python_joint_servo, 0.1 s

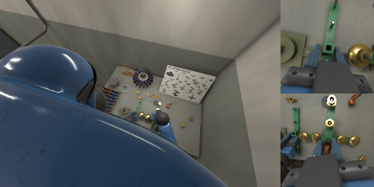R joints -52 -9 121 -8 -93 21, 324 46 1016, 30 17 -94, 49 -87 1, 25. L joints -18 -39 106 -26 -41 49, 273 222 859, 53 14 -84, 26 -96 1, 40. Torso joints 844. Base. Camera 83 36 1752, 39 27 -88, 56 -83 0
right.servo_j([-0.905, -0.165, 2.108, -0.136, -1.617, 0.358])
right.gripper.move(0.025)
left.servo_j([-0.313, -0.683, 1.856, -0.460, -0.724, 0.859])
left.gripper.move(0.040)
torso.move(0.844)
base.move(0.000, 0.000, 0.000)

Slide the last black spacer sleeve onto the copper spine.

right.servo_j([-0.905, -0.171, 2.094, -0.135, -1.596, 0.361])
right.gripper.move(0.016)
left.servo_j([-0.312, -0.683, 1.857, -0.459, -0.724, 0.858])
